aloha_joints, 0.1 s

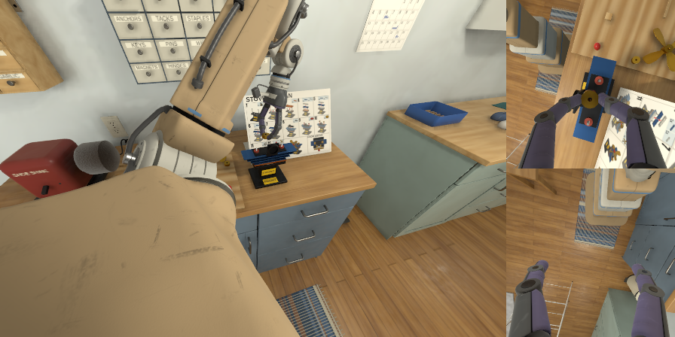R joints 134 26 -94 120 -83 41 94, 295 -181 255, 0 0 -100, 0 100 0, 126, tips 0 -74 146, 0 74 147. L joints 138 15 125 81 53 69 92, 309 522 218, -28 -10 -95, -13 99 -7, 20, tips 0 18 146, 0 -19 146. Torso joints 539. Base. Head 65 42. Camera 54 78 520, 31 67 -67, 91 -42 0
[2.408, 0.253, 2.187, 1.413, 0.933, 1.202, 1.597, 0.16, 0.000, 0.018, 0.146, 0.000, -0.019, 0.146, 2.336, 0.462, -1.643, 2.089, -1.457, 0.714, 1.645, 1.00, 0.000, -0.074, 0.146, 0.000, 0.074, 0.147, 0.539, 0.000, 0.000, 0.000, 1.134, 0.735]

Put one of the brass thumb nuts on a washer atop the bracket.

[2.319, 0.274, 2.346, 1.183, 0.914, 1.270, 1.588, 0.04, 0.000, 0.002, 0.139, 0.000, 0.004, 0.136, 2.337, 0.462, -1.643, 2.090, -1.457, 0.715, 1.646, 1.00, 0.000, -0.074, 0.146, 0.000, 0.074, 0.147, 0.539, 0.000, 0.000, 0.000, 1.134, 0.735]
